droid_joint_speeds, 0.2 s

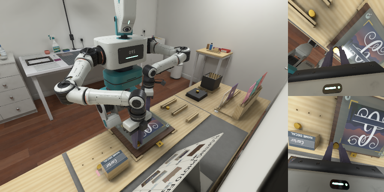R joints 76 45 -76 87 -100 93 -143, 519 -265 66, 0 0 -100, -6 100 0, 24. L joints 91 7 -98 102 -91 82 146, 351 -40 66, 0 0 -100, 76 -64 0, 24. Torso joints 343. Base. Camera 864 -564 626, -61 58 -53, 68 74 3

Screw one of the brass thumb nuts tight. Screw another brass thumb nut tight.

[-0.07, 0.00, 0.10, 0.03, -0.06, 0.04, 2.04, 1.00, -0.01, 0.00, 0.00, 0.01, -0.01, 0.01, -2.05, 1.00, 0.000, 0.000, 0.000, 0.00]
